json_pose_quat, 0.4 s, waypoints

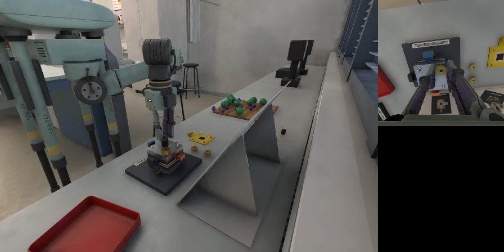R 578 26 112, 0 0 -100, 13 99 0, 25. Base. Camera 953 -372 386, -52 75 -42, 82 57 -1
{"arm": {"position": [0.578, 0.026, 0.112], "rotation": [0.000, -0.065, -0.998, 0.002], "gripper": 0.025}, "base": [0.000, 0.000, 0.000]}

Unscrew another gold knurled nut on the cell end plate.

{"arm": {"rotation": [0.002, 0.404, -0.915, -0.002], "gripper": 0.021}}
